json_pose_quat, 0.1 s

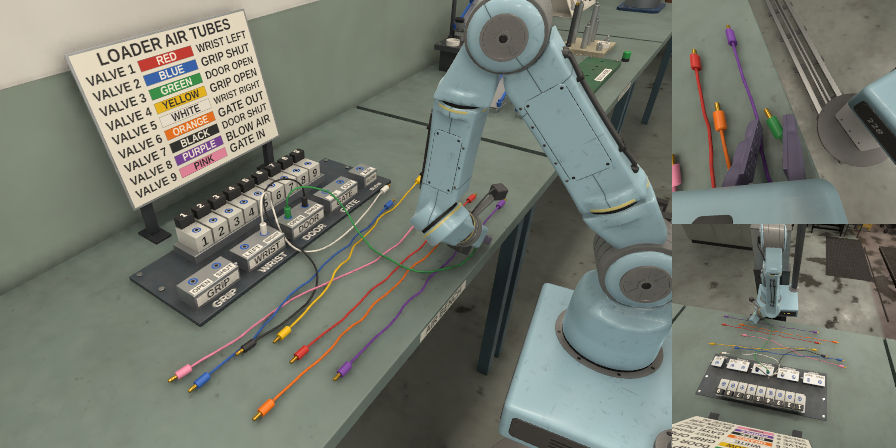R 310 -104 871, -28 -73 -62, -93 36 0, 25. Base. Camera 160 735 1472, 42 -71 -57, -87 -49 -3
{"arm": {"position": [0.310, -0.104, 0.871], "rotation": [0.360, 0.509, -0.742, 0.248], "gripper": 0.025}, "base": [0.000, 0.000, 0.000]}

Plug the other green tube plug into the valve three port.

{"arm": {"position": [0.307, -0.102, 0.870], "rotation": [0.359, 0.510, -0.741, 0.248]}}
